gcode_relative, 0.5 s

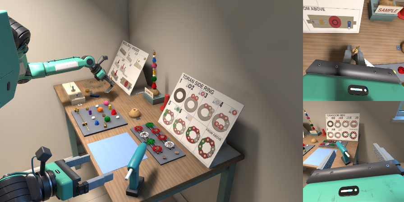R 493 -143 265, 68 71 -19, 73 -67 12, 110. L 300 807 101, 60 26 -76, 40 -92 0, 12. Base. Camera 693 -655 742, -8 88 -46, 100 9 0

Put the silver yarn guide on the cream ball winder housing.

T2 G91 G1 X-129.1 Y18.3 Z21.6 A0.0 B-0.1 C13.7 S0.0
